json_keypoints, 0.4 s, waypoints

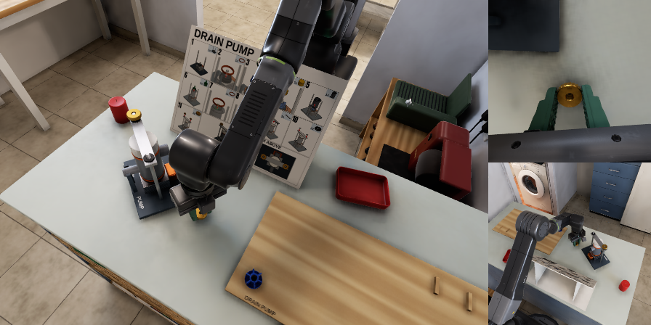R 719 -37 29, 0 0 -100, -87 49 0, 28. Base. Camera 962 153 646, -55 -22 -80, -48 88 9
{"arm": {"points": [719.9, -36.7, 148.8, 740.6, -48.7, 28.8, 698.3, -25.0, 28.9]}, "base": [0.0, 0.0, 0.000]}

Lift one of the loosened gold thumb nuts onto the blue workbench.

{"arm": {"points": [718.5, -37.5, 137.6, 746.3, -52.7, 17.7, 692.0, -21.7, 17.5]}}
